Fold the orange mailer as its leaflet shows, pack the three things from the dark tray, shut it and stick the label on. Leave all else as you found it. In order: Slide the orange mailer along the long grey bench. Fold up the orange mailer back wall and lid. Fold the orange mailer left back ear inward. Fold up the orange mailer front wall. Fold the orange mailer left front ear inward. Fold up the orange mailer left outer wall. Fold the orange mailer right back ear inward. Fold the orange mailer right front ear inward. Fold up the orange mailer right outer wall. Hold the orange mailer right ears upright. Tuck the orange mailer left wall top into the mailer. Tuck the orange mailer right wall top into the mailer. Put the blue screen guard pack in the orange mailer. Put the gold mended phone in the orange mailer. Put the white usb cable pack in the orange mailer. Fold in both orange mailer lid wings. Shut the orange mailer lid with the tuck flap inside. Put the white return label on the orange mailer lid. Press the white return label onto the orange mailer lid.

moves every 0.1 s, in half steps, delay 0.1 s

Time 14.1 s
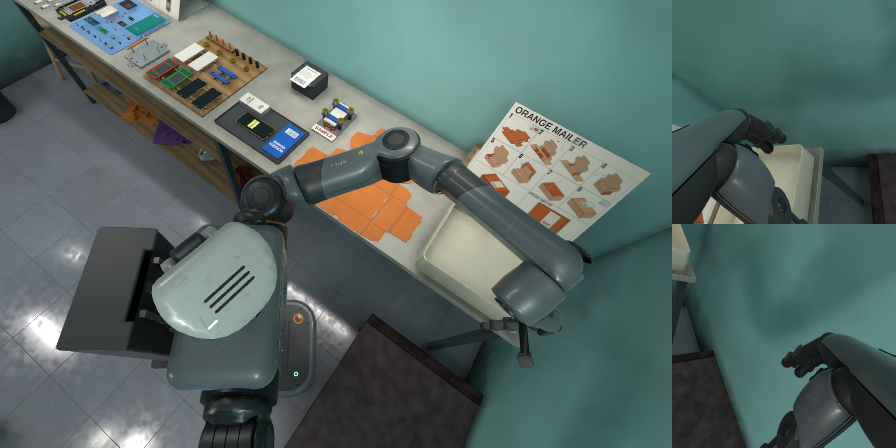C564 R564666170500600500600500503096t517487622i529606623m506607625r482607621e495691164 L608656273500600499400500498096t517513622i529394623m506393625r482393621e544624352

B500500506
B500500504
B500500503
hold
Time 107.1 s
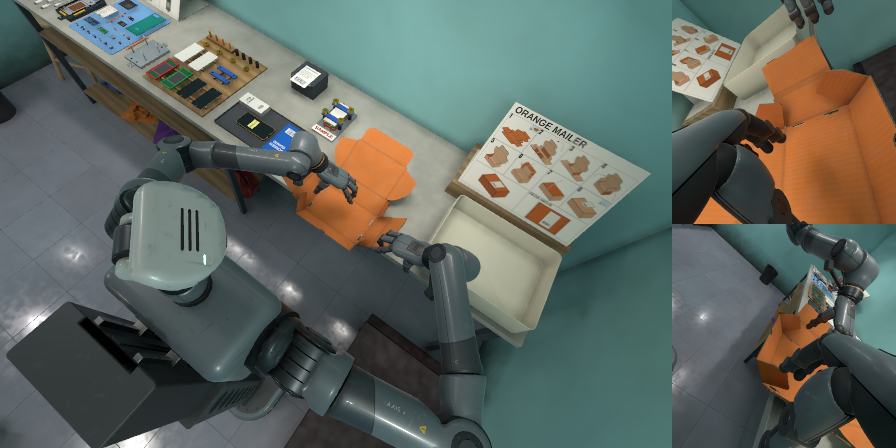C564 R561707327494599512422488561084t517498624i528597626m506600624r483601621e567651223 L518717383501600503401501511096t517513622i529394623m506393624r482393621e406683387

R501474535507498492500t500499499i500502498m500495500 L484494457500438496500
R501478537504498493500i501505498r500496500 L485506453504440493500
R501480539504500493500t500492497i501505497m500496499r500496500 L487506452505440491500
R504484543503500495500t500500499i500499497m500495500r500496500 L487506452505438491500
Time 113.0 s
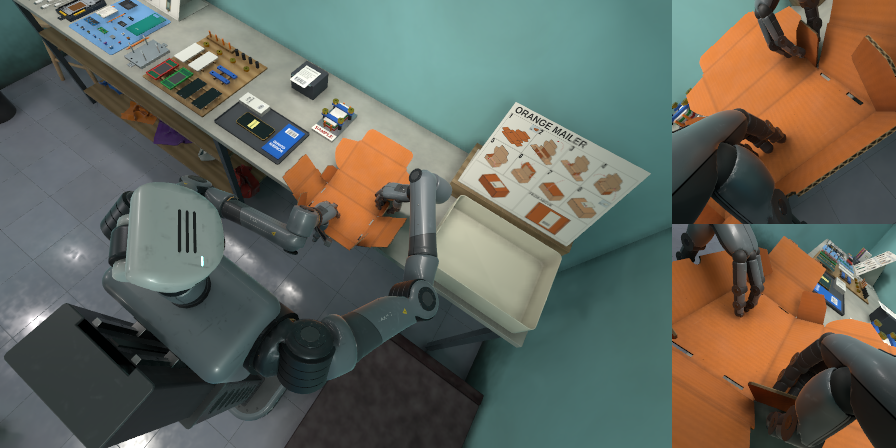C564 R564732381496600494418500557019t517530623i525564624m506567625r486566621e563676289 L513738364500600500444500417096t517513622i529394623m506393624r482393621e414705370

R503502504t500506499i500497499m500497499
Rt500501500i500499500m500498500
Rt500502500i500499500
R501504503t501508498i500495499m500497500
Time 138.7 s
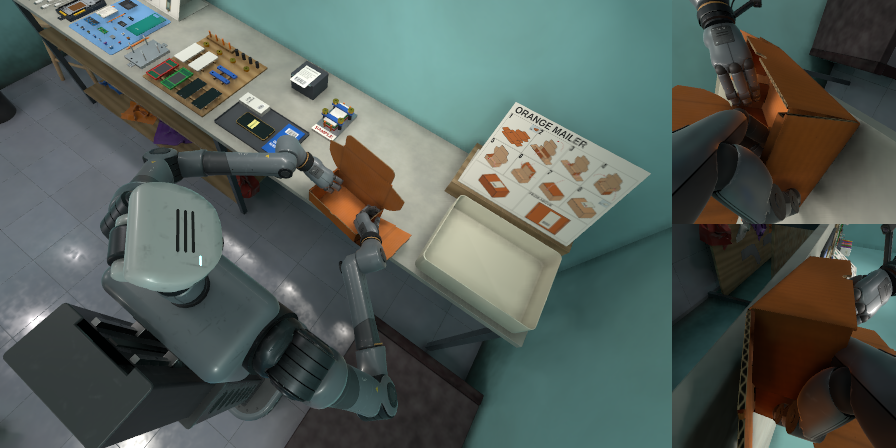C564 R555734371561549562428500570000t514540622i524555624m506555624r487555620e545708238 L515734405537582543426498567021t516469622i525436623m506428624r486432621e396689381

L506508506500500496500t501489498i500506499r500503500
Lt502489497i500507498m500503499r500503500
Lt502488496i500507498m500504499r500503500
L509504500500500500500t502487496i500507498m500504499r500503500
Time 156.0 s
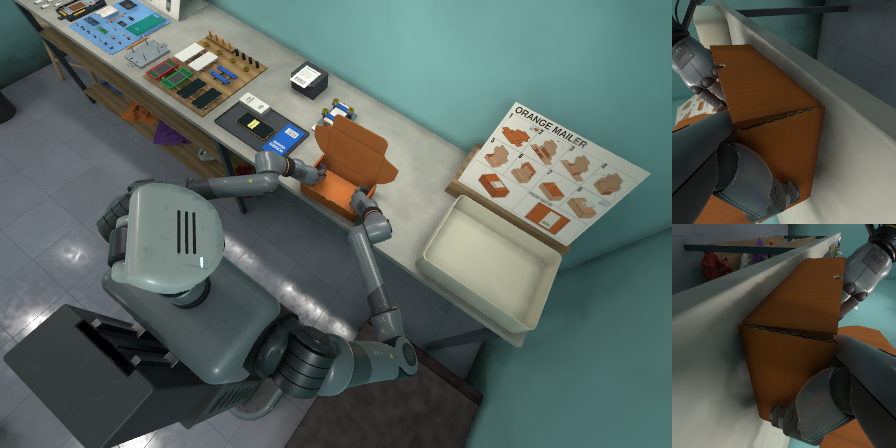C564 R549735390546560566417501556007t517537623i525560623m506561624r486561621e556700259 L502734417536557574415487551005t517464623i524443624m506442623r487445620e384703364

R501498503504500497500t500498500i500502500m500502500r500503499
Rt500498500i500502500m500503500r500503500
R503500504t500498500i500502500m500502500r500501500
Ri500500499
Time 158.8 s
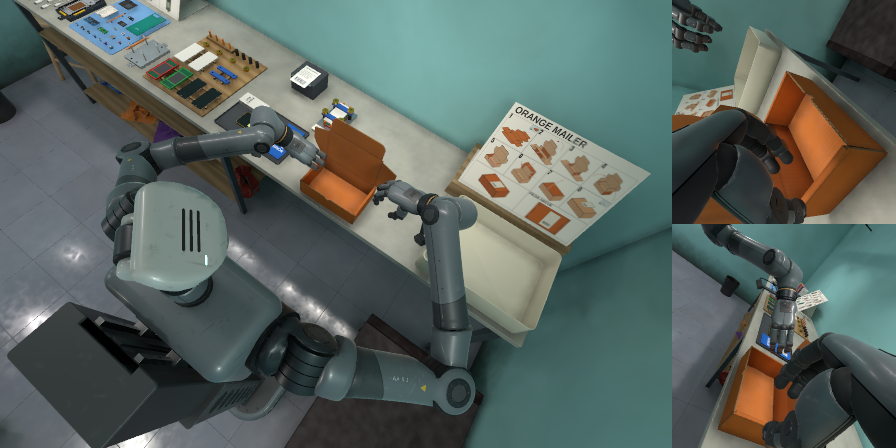C564 R551685355482597518433474570035t517521624i526573625m506573625r485573621e572668246 L495710410528587541416501555040t517481623i526425625m506425624r485425621e381682379

L458458489496494500500t500506500i501494500m500494500r499494500
L447466501493486501500t500502500i500498500m500498500r500498500
L425482525486474501500t500506500i501494500m500494500r499494500
L409496546479464500500t500502500i500498500m500498500r500498500
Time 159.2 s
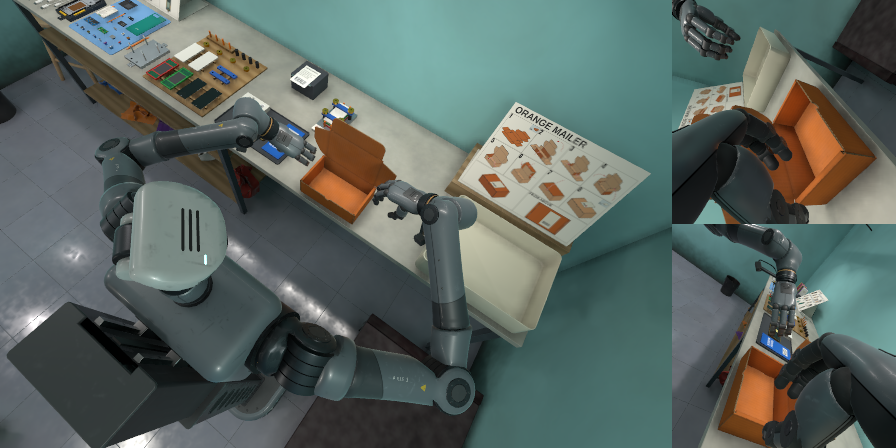C564 R551685355482597518433474570035t517521624i526573625m506573625r485573621e572668246 L484703410524589539411504545050t517486623i527420625m506420624r484420621e370677375

L399506561478458499500t500505500i500495500m500495500r500495500
L397512567477456501500t500502500i500498500m500498500r500498500
L399514568477456501500t500505500i500496500m500496500r500495500
L399514568477456501500t500502500i500498500m500499500r500498500
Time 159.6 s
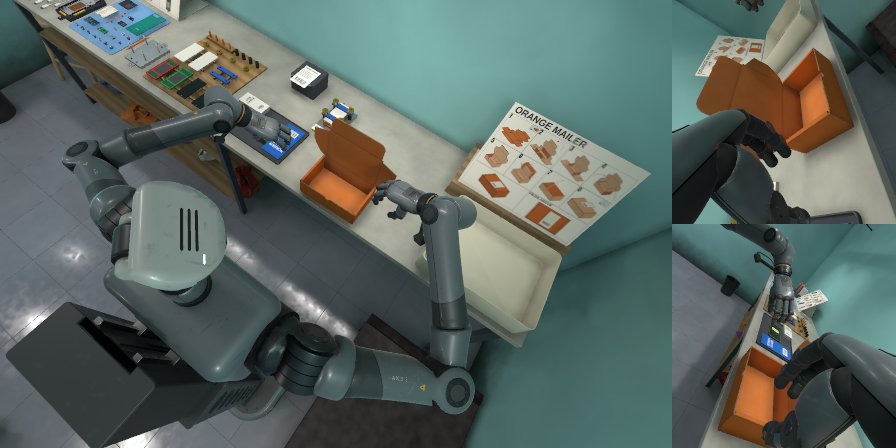C564 R551685355482597518433475570035t517521624i526573625m506573625r485573621e572668246 L464704422514594530402509517057t517490623i527416625m506416624r484416621e361673369

L397514567477456501500t500504500i500496500m500496500r500496500
L397514567476456503500t500502500i500498500m500498500r500498500
L397514567476456503500t500504500i500496500m500496500r500496500
L397514567477456501500t500502500i500498500m500498500r500498500
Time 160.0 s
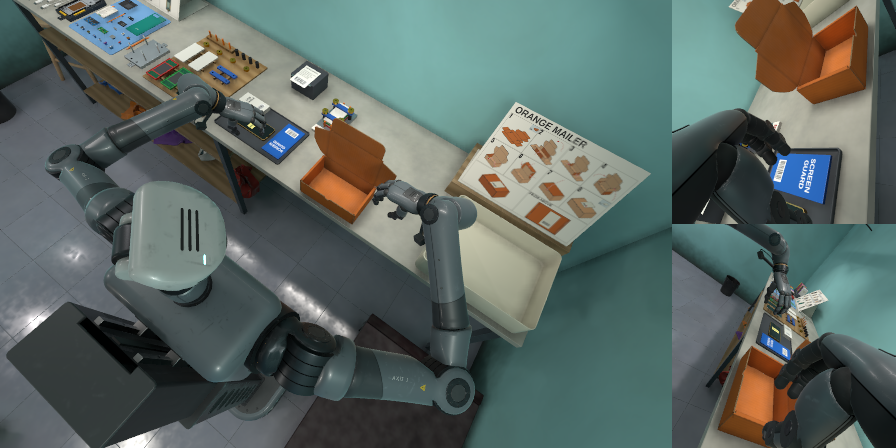C564 R551685355482597518433475570035t517521624i526573625m506573625r485573621e572668246 L439708438505599513403508479065t517494623i527412625m506412624r484412621e354670362

L407514561478460502500t500504500i500496500m500496500r500497500
L419512552483466502500
L453506531490478501500r500498500
hold
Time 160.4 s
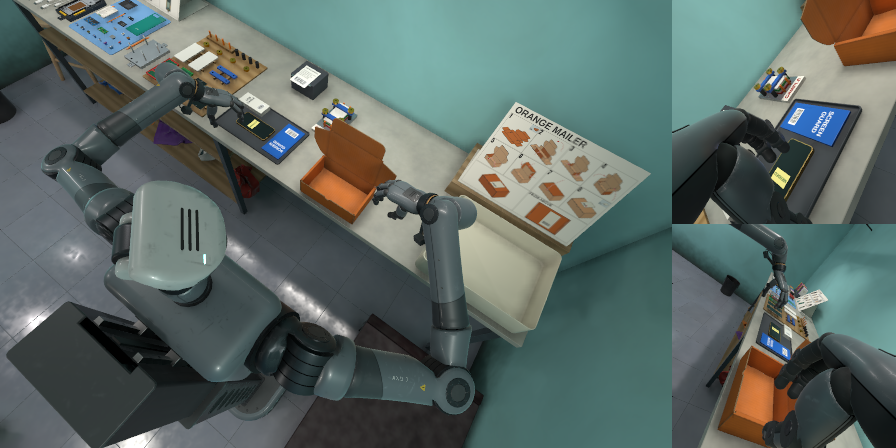C564 R551685355482597518433475570035t517521624i526573625m506573625r485573621e572668246 L423710448503600502411504456072t517497623i528409625m506409624r483409621e354670362

L500500500
hold
hold
hold
hold
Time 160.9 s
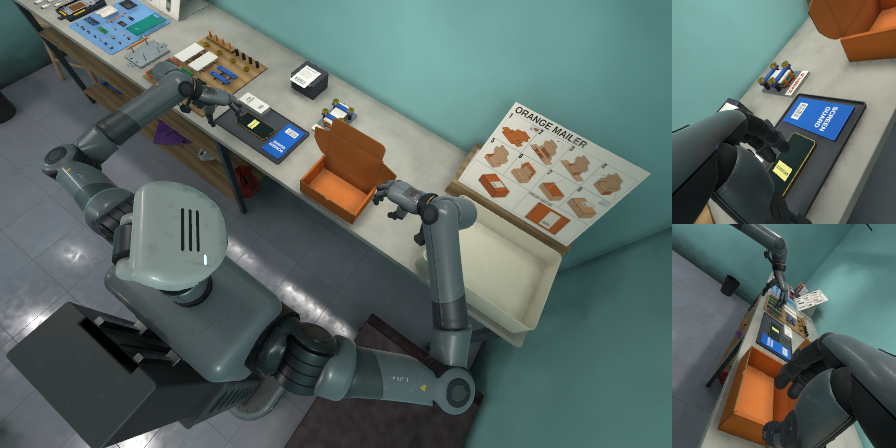C564 R551685355482597518433475570035t517521624i526573625m506573625r485573621e572668246 L422710448503600502411503454073t517498623i528409625m506408624r483409621e354669362

R500498500
hold
hold
hold
B504500503
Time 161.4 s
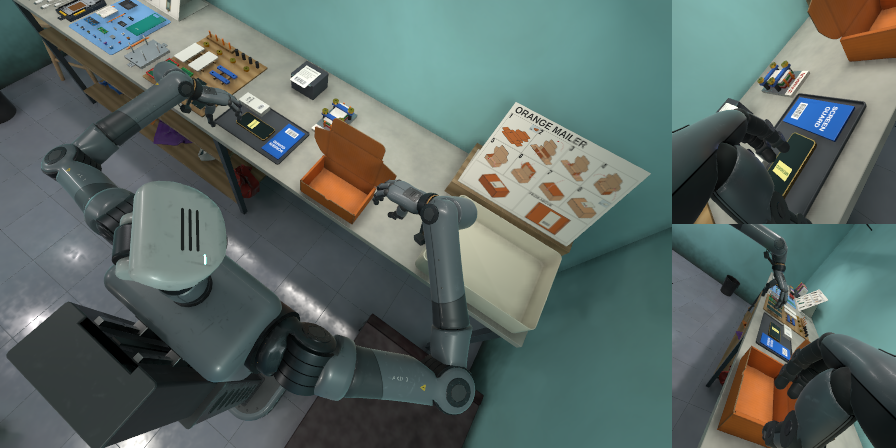C564 R551685355482597518433475570035t517521624i526573625m506573625r485573621e572668246 L422710448503600502411503454073t517498623i528409625m506408624r483409621e354669362

B515500510
R502502501 B526500519
B527501526
R502506508 B517501524
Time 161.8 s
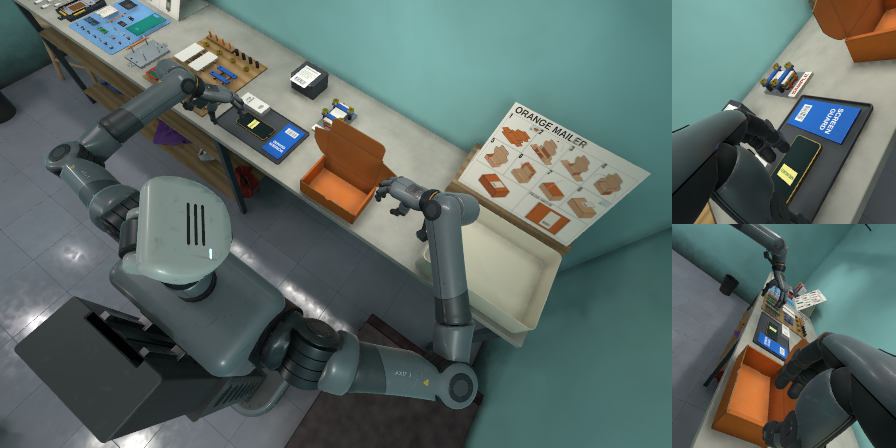C564 R554685362482597518432474569035t517521624i526573625m506573625r485573621e578668256 L424710453503600502412503453073t517498623i528409625m506408624r483409621e357669367

hold
R491490488
hold
hold
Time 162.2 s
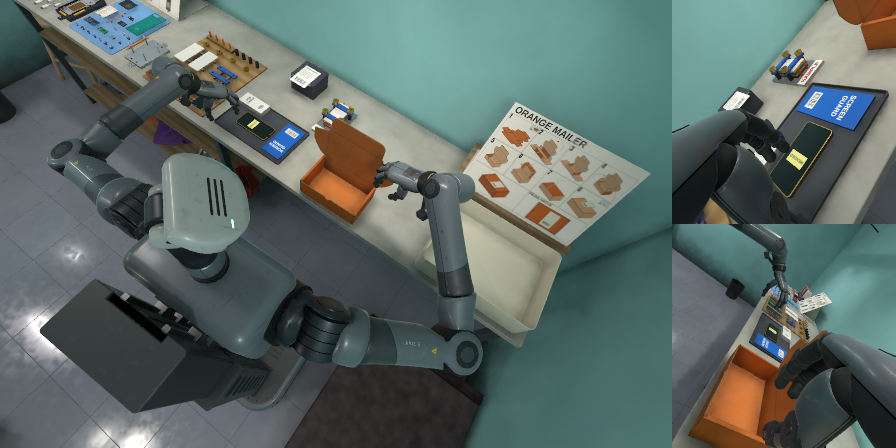C564 R552685368482597517429475566035t517521624i526573625m506573625r485573621e579668261 L418710454503600502414504450073t517498623i528409625m506408624r483409621e355669365

hold
hold
hold
hold
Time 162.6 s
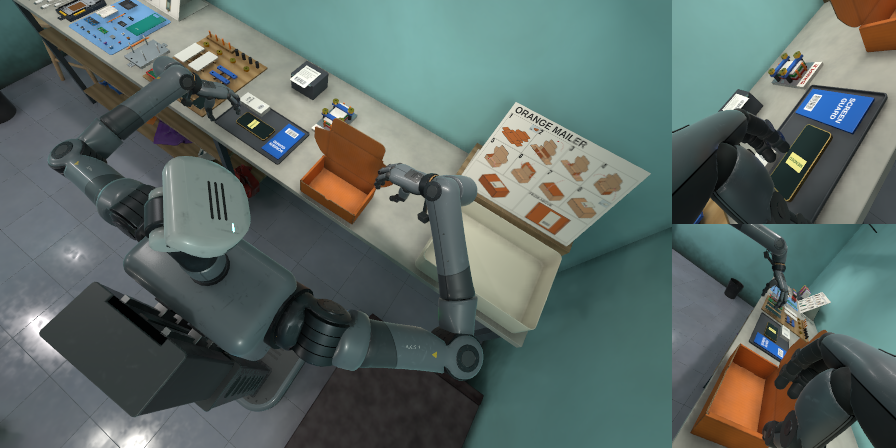C564 R553686369481597517430475566035t517521624i526573625m506573625r485573621e579668260 L420711455503600502413503450073t517498623i528409625m506408624r483409621e356669366

hold
L502526501499500502500 B500500500
L499552502498498504500
L496562500498498504500
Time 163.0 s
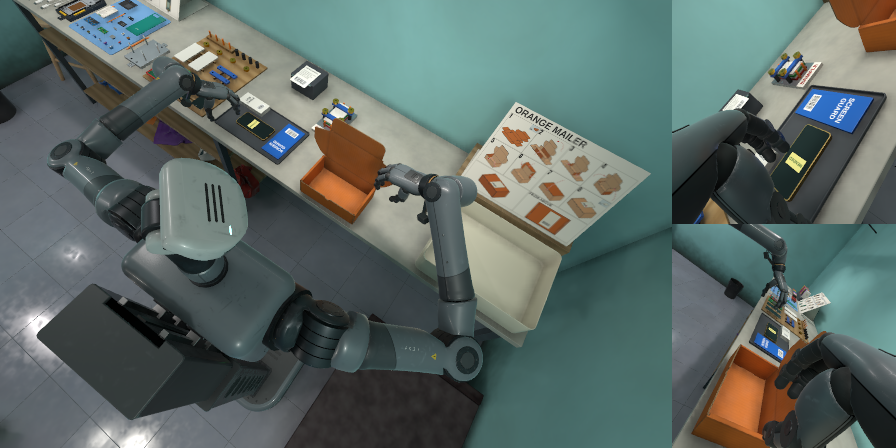C564 R553685368481597517430475566035t517521624i526573625m506573625r485573621e579668260 L420712455502600502413503450073t517498623i528409625m506408624r483409621e356670366

L496556498498500504500
L499534497
hold
hold
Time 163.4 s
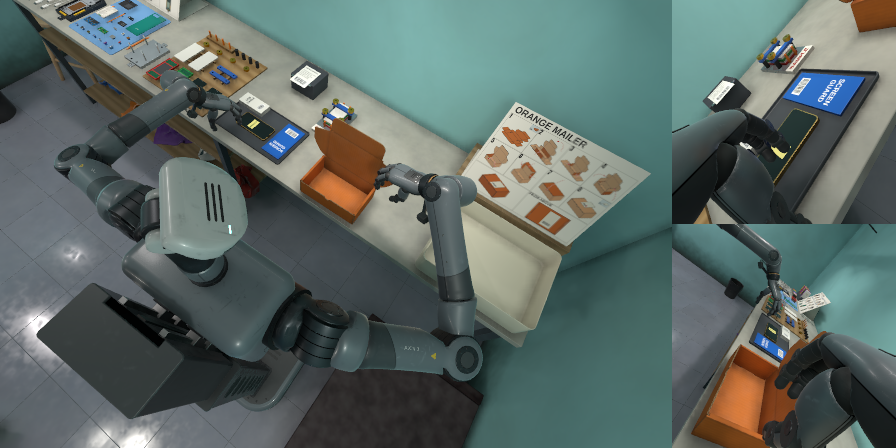C564 R553685368481597517430475566035t517521624i526573625m506573625r485573621e579668260 L419723455500600500414500450073t517498623i528409625m506408624r483409621e357674366

hold
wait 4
L498498499
hold
hold
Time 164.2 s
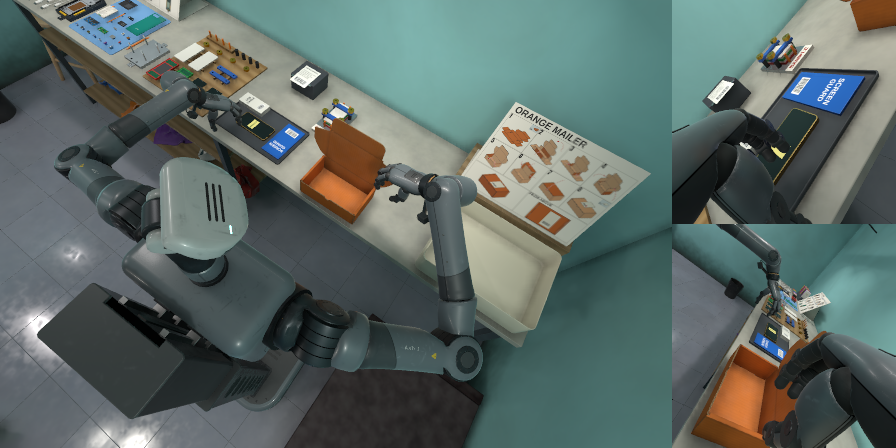C564 R553685368481597517430475566035t517521624i526573625m506573625r485573621e579668260 L419723455500600500414500450073t517498623i528409625m506408624r483409621e357674366

hold
Lt505498501i500497499
Lt530482500i501486497m500490501r500496500
L500500500t552456489i503468488m500470498r498481497
Lt551433470i504462481m500456489r497470492
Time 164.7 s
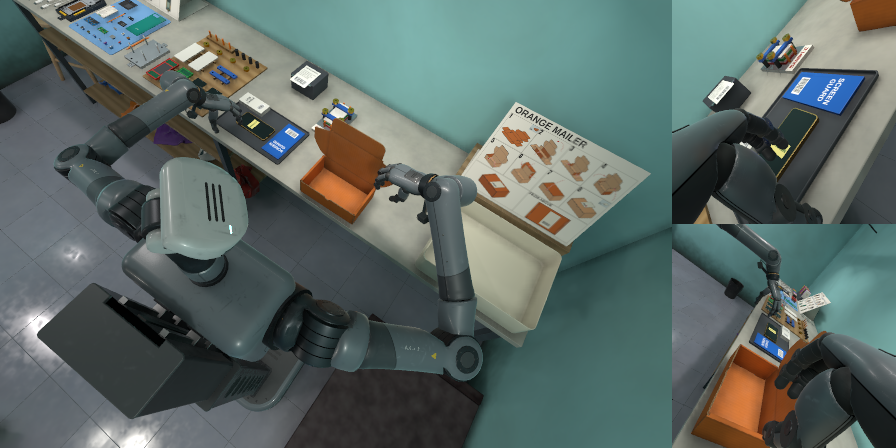C564 R553685368481597517430475566035t517521624i526573625m506573625r485573621e579668260 L419723455500600500414500450072t536489625i529399623m506402625r483406621e357674366

Lt520424455i503469481m500454479r496456479
Lt491440461i502484487m500474484r497467480
Li501492493m500489491
Lt488488493i501494494m500493493r499494493
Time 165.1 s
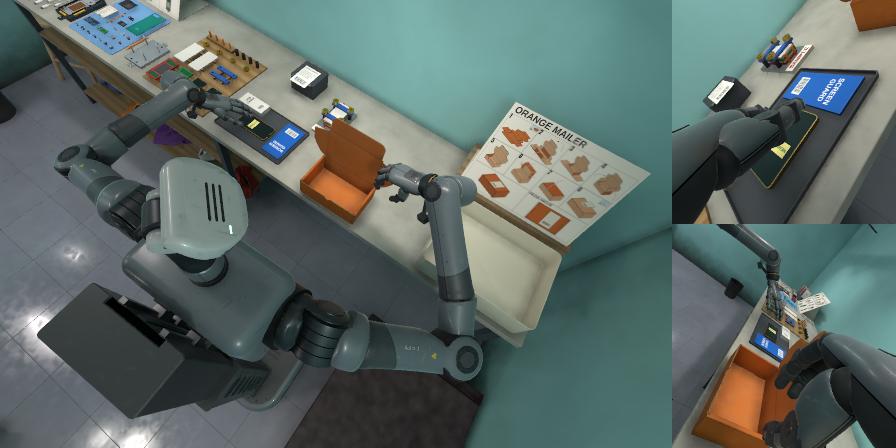C564 R553685368481597517430475566035t517521624i526573625m506573625r485573621e579668260 L419723455500600500414500450031t570405578i533363603m506353607r479360601e357674366

Lt493495498i501495495m500495495
L500510500t495497499i500497496
L503530499i500498497m500499499
L505546498t498499500
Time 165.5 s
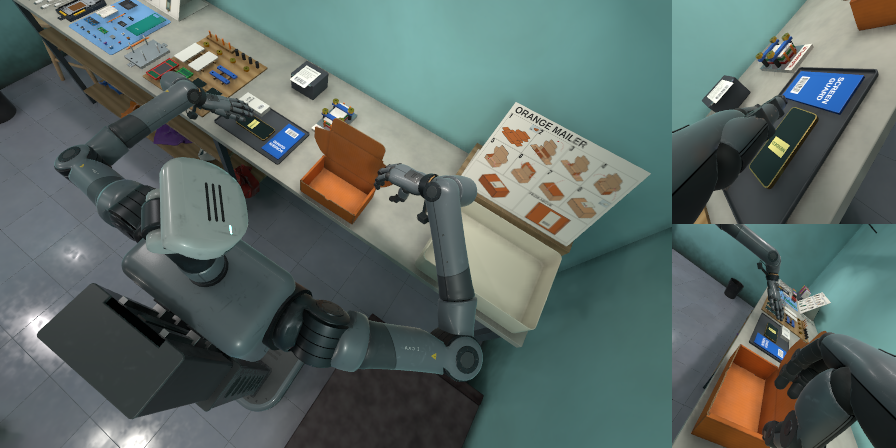C564 R553685368481597517430475566035t517521624i526573625m506573625r485573621e579668260 L419725455500600500414500450028t560397574i533358598m506348602r478356597e357674366

L508554498i500499498
L508556498i500498497
L508552498t501500500
L505542498i500498497
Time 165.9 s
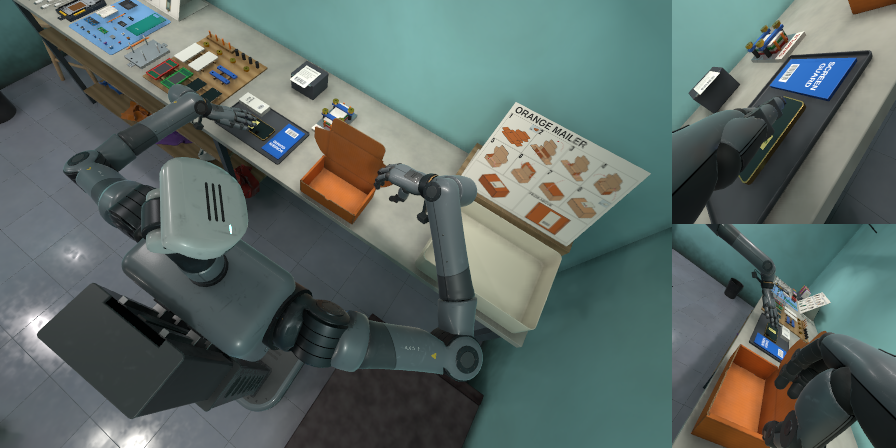C564 R553685368481597517430475566035t517521624i526573625m506573625r485573621e579668260 L421737454500600500414500450028t559397574i533359599m506347601r478356597e359680365

L501530498
L498522499
L500520500t499499500
L500514500t498499500
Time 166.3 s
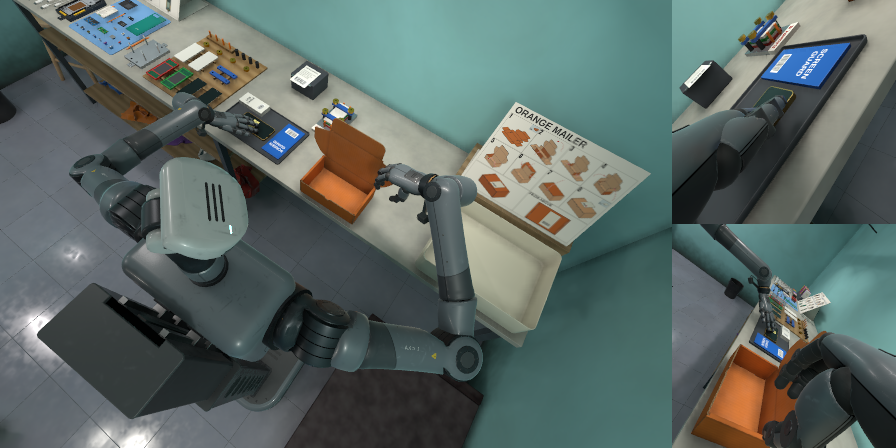C564 R553685368481597517430475566035t517521624i526573625m506573625r485573621e579668260 L421742454500600501414501450028t560397574i533360600m506346600r478356597e360682365

Lt499500500
L494510499t497499500i500498497
L484508500t499500500i500498497m500502503
L477506501i500498496m500503503
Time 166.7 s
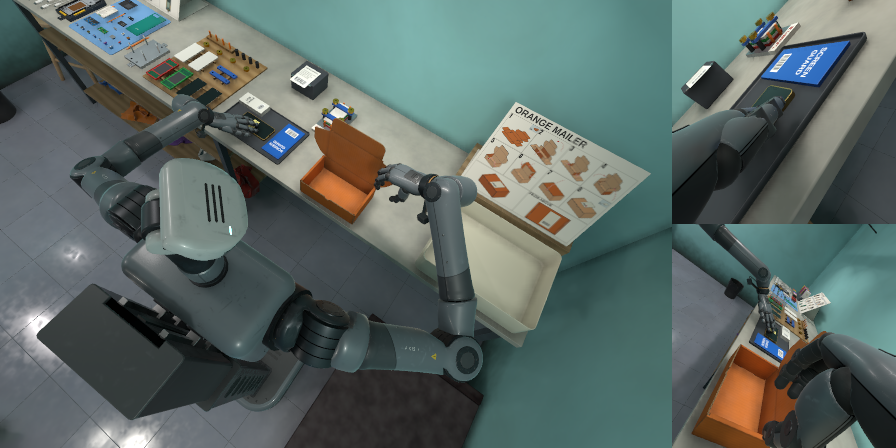C564 R553685368481597517430475566035t517521624i526573625m506573625r485573621e579668260 L420743454502600501414502450029t557397574i533358598m506345598r478356597e360683364

L471506503
L471506503i500498496m500504505
L472506501i500498496m500504505
L479504500i500498496m500505506
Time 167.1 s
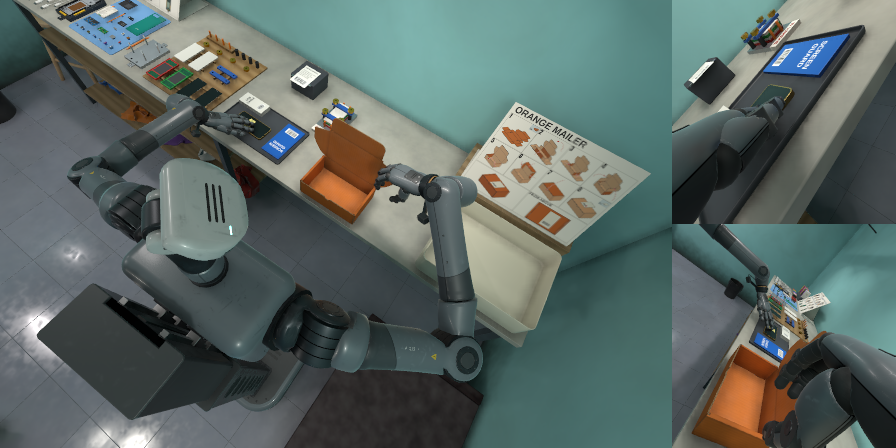C564 R553685368481597517430475566035t517521624i526573625m506573625r485573621e579668260 L415743455501600501413502450030t558397574i533358597m506345598r478356597e359682364

Li500498496
Li500498495m500506507
Li500497494m500506507
Li500498496m500507508
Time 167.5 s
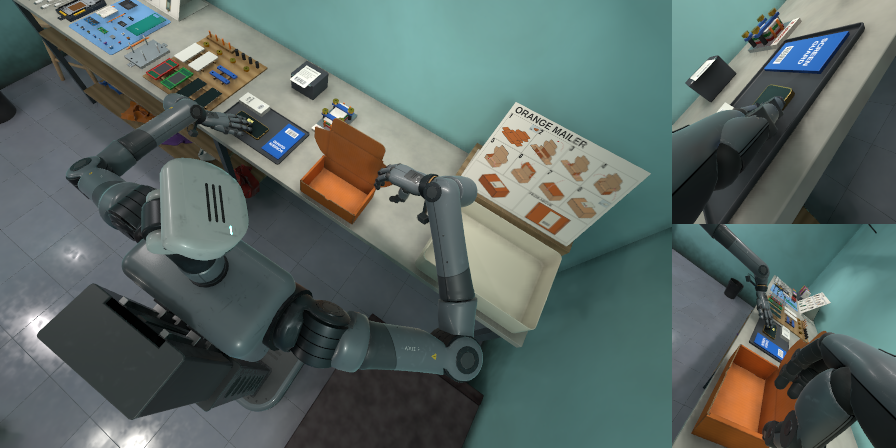C564 R553685368481597517430475566035t517521624i526573625m506573625r485573621e579668260 L414743455501600501413502450030t558397574i534356594m506345599r478356597e359682363

L497492501496502503500i500501502
L501466503496510503500m500508508
L522456505498524504500
L556466506499540502500i500501502m500500499
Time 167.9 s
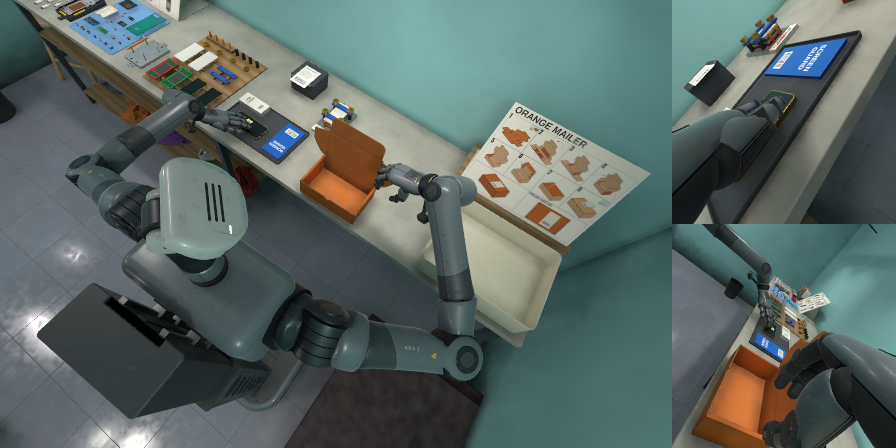C564 R553685368481597517430475566035t517521624i526573625m506573625r485573621e579668260 L415738455500600500409500458026t558397574i533357596m506353607r478356597e360680366

L580484503499548502500m500495496
L588494502499550502500
L585498503500552500500m500497497
L582498504500552500500m500499498
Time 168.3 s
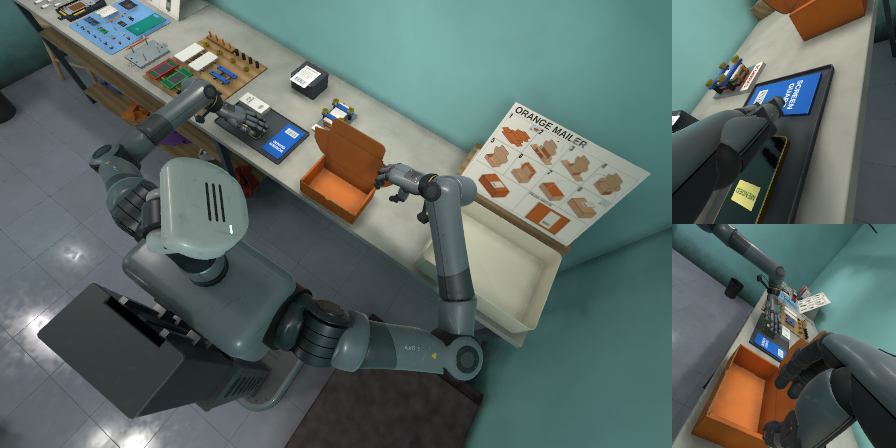C564 R553685368481597517430475566035t517521624i526573625m506573625r485573621e579668260 L431736456499600500401499489028t558397574i533357597m506347602r478356597e369682375

L570508509500552500500i500500499m500500499
L552522517500550500500m500501500
L533532518500540500500i500500499m500501500
L517530511500524500500m500497495
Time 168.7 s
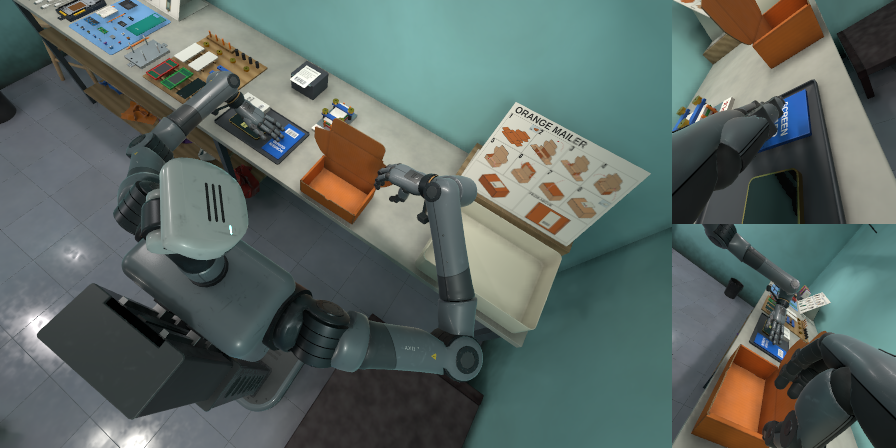C564 R553685368481597517430475566035t517521624i526573625m506573625r485573621e579668260 L444739459500600499404500527026t558397574i533357596m506351607r478356597e387683387

L504526505
L500524500502502501500i500500501m500495494
L498522499
L498516499m500499498
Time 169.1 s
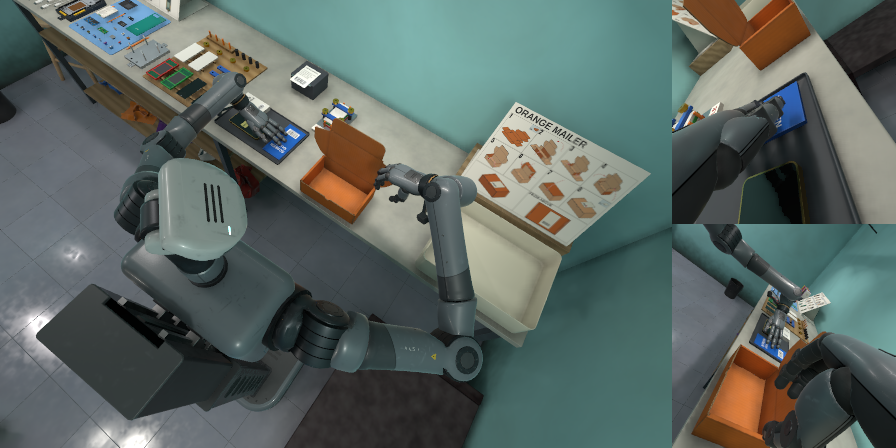C564 R553685368482597517430475566035t517521624i526573625m506573625r485573621e579668260 L446743460501600500406501534029t558397574i533357596m506346601r478356597e396683390

L495512502m500501500
L487508507m500503503
L483508511m500504503
L480508512m500504503
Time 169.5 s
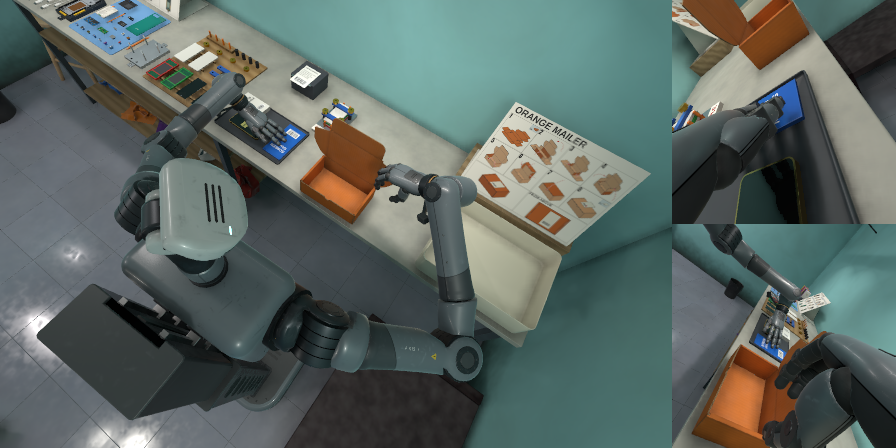C564 R553685368481597517430475566035t517521624i526573625m506573625r485573621e579668260 L445744460502600500406502534030t558397574i533357597m506345599r478356597e396683390

L484508509m500504503
Lm500505503
Lm500504502
Li500499499m500502500
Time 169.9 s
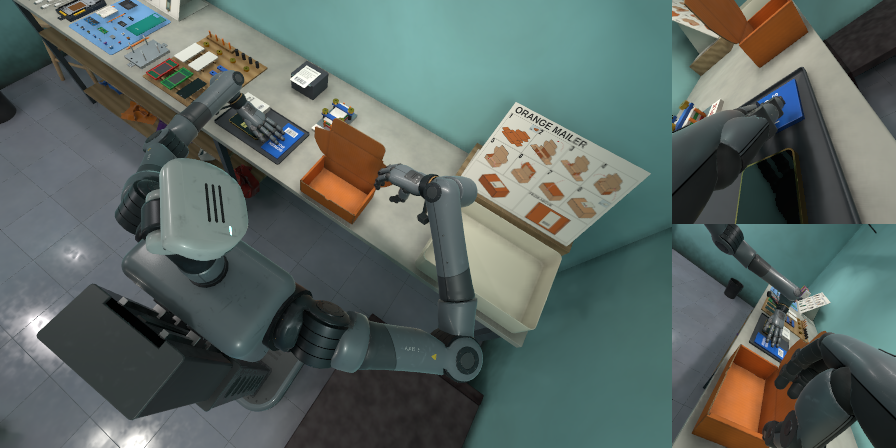C564 R553685368481597517430475566035t517521624i526573625m506573625r485573621e579668260 L443744462502600500406502535030t558397574i533357596m506344598r478356597e397683391

L495506502i500499499m500501498r500501502
L497490501i500499499m500502501r500501502
L503464499501500503500i500501501m500503503r500501502
L522446494501506503500i500500499m500502505
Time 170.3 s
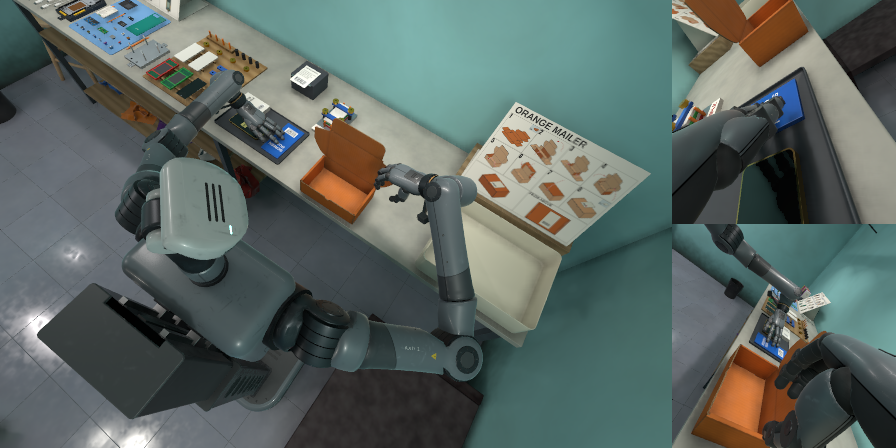C564 R553685368481597517430475566035t517521624i526573625m506573625r485573621e579668260 L443741462501600500406501535029t558397574i533356595m506346597r478356598e396682391

L551448487500516500500i500500499r500500499
L572456480498522499500i500501501m500502504e532482517
L580464478499524497500m500501503
L575466479499524497500m500500501
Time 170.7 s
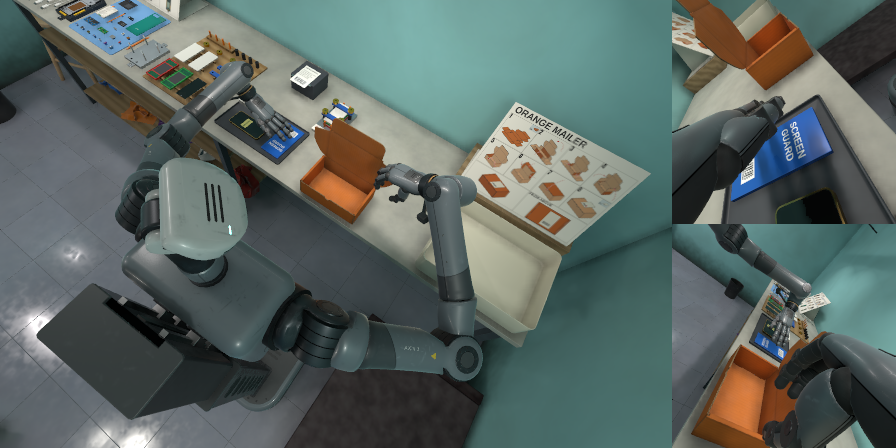C564 R553685368481597517430475566035t517521624i526573625m506573625r485573621e579668260 L454732459501600499411501546028t558397574i533357595m506348601r478356597e399680393

L567470482499522497500
L549478486498516499500
L523490492
L504496500
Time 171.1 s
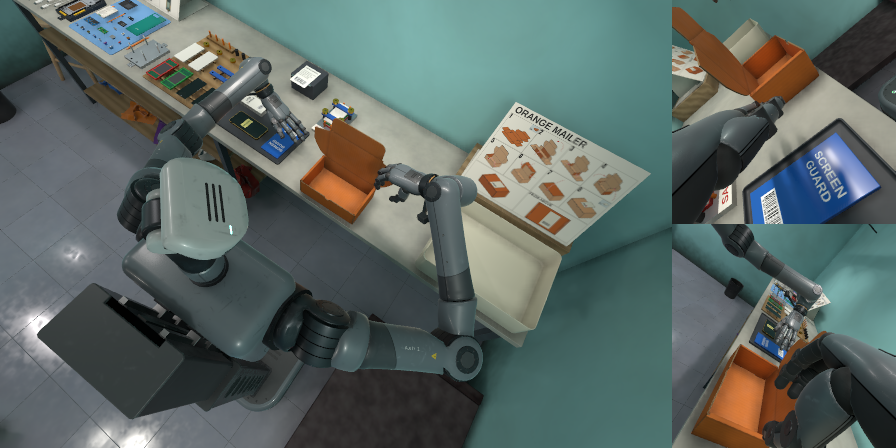C564 R553685368481597517430475566035t517521624i526573625m506573625r485573621e579668260 L467727455502600498418502558028t558397574i533357597m506348602r478356597e408677395

hold
hold
Lt503502501i500501502
Lt519519512i499509510m500506506r500502503
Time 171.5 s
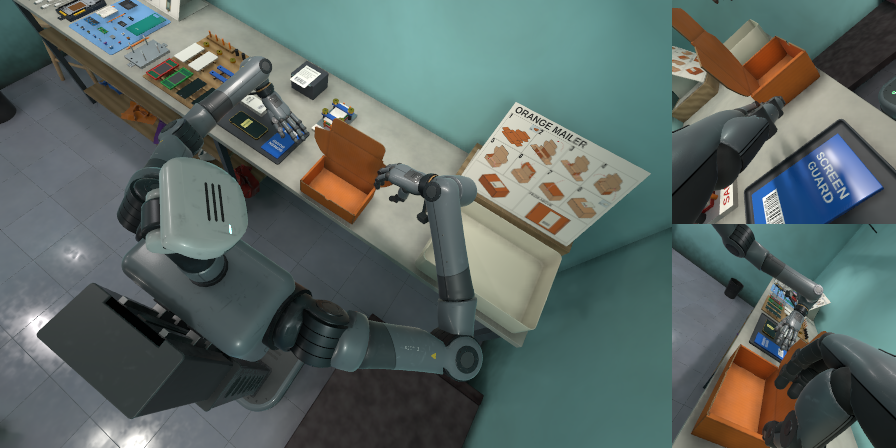C564 R553685368481597517430475566035t517521624i526573625m506573625r485573621e579668260 L467726455502600498418503558029t558397574i533357597m506348602r478356597e409677396

Lt521547530i498517517m500516514r501509510
Lt500575543i496531522m500532519r502521517
Lt456589539i497524516m500534516r503526518
Lt442572520i498516509m500525509r503526514
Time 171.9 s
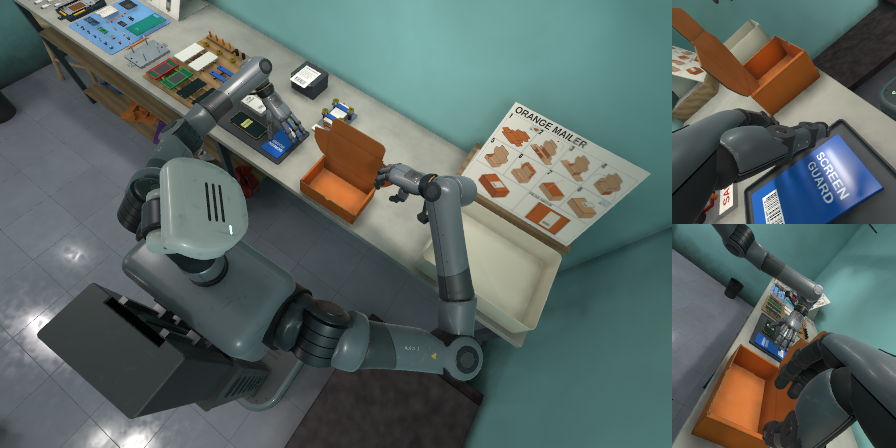C564 R553685368481597517430475566035t517521624i526573625m506573625r485573621e579668260 L467727455502600498418503558061t574455611i530381617m506372620r480371611e408677396

Lt458542504i499508504m500514503r502517507
Lt483520496r501509503
Lt490507498
L500502500t493493501i499506502m500507500r501506500
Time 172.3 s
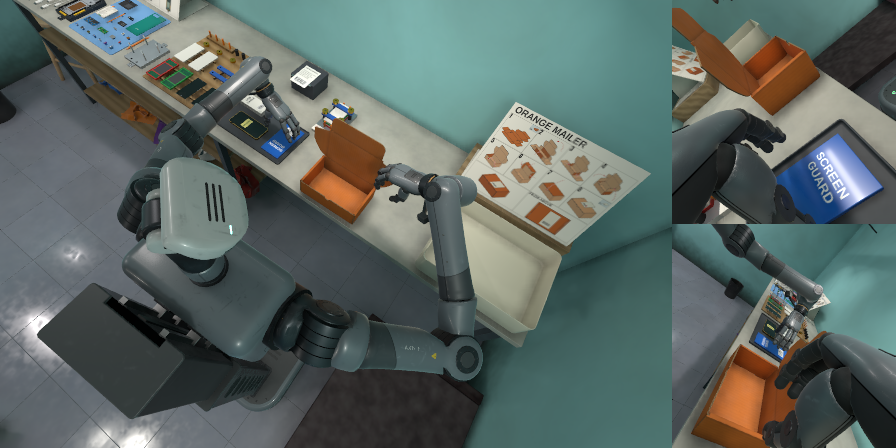C564 R553685368481597517430475566035t517521624i526573625m506573625r485573621e579668260 L467726455502600498418503557096t522512622i529393623m506392625r482393621e408677396

L500506500i499510502m500511500r501511500
L501512498t499486503i500504501m500502500r500505500
L503514499t500497500i500501500m500500499r500501500
L502516501i500502500m500503500r500502500
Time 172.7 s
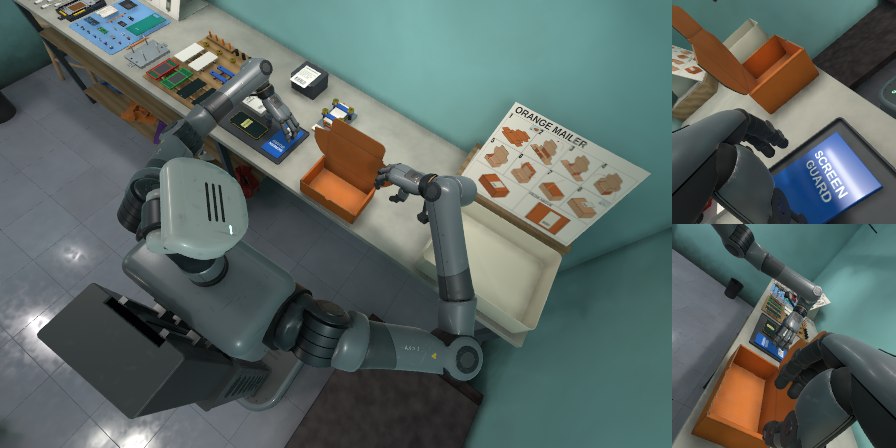C564 R553685368481597517430475566035t517521624i526573625m506573625r485573621e579668260 L467728455502600498418503558085t517501625i528400625m506399625r483401621e409677395

L502516501t500490501i499508501m500506500
L502516501t500502499i500501499m500502500
L502516501t500496500i500501500m500501500
L500518500t500506499i500498499
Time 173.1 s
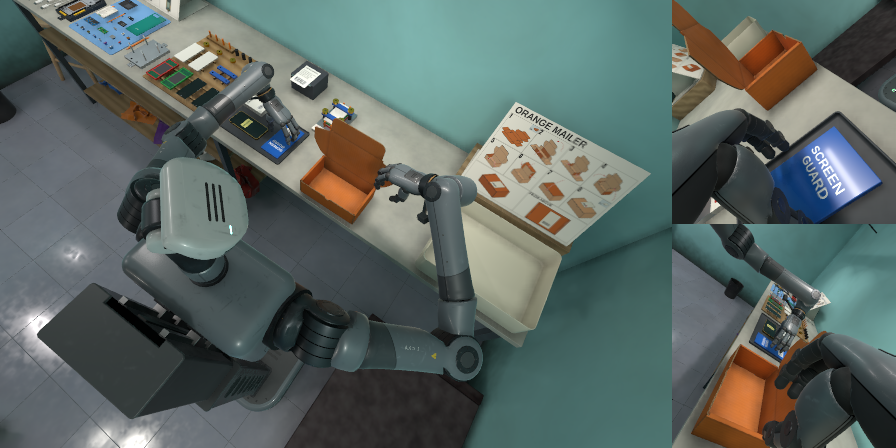C564 R553685368481597517430475566035t517521624i526573625m506573625r485573621e579668260 L467732456502600498418503557079t517498624i528405625m506402625r483403621e410678395

L500518500m500501500
L500518500
L500518500
L500516500
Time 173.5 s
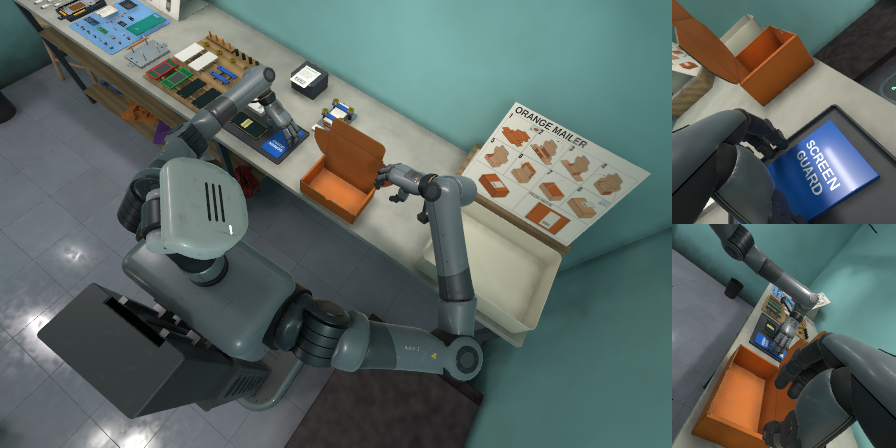C564 R553685368481597517430475566035t517521624i526573625m506573625r485573621e579668260 L467736456502600498418503558083t517502624i528404625m506403625r483403621e412679395

L500514500
L497512501
L494510503
L493510505
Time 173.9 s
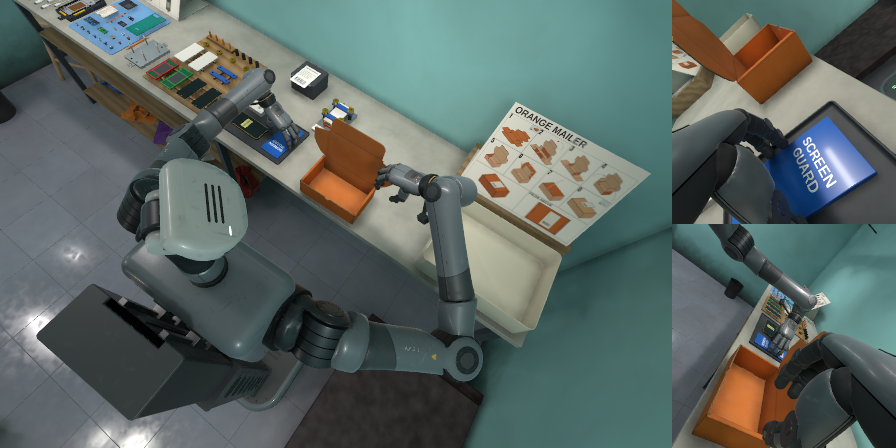C564 R553685368481597517430475566035t517521624i526573625m506573625r485573621e579668260 L467737456503600498418504558083t517503624i528403624m506403624r483403621e413680395

L490510506i500501501
L489508508i500502501m500502501
L488508509i500504501m500504501
L490508506
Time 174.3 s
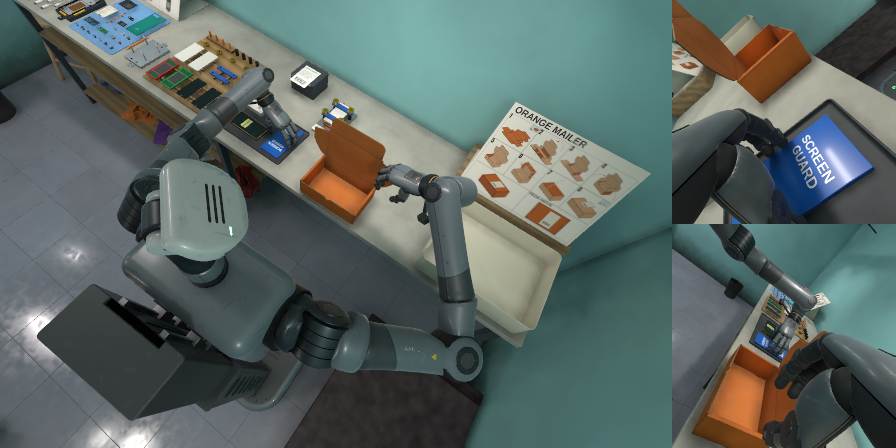C564 R553685368481597517430475566035t517521624i526573625m506573625r485573621e579668260 L466737457504600498418504558086t517503624i528401624m506400624r483403621e413679395

Li500505501m500505501
Lm500505501
Lm500505501
Li500504501m500505501
Lt500499500i500502500m500502500r500501500
L496504503t500493501i500504501m500502500
L496502503t500487501i499508501m500504500r500502500
